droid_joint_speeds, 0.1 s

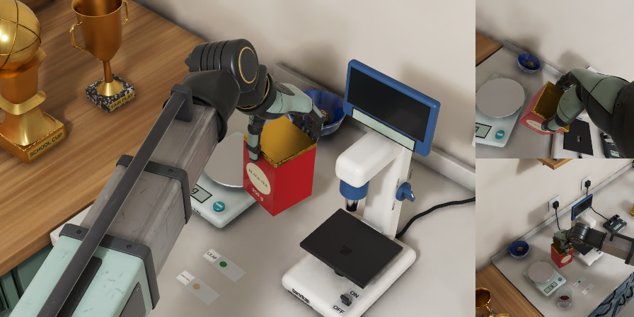R joints 22 94 91 92 -21 -63 37, 666 -298 176, 0 0 -100, 58 -81 1, 76, tips 15 2 124, 21 92 126, 4 92 125, -13 93 122. Torso joints 608. Camera -237 -211 996, 73 -2 -69, -3 -100 0

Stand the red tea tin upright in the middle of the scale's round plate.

[-0.13, 0.00, 0.057, 0.057, 0.18, 0.11, -0.30, 0.37, 0.000, 0.000, 0.000, 0.000, 0.000, 0.000, 0.000, 0.000, 0.000, 0.000, 0.000, 0.000, 0.000]
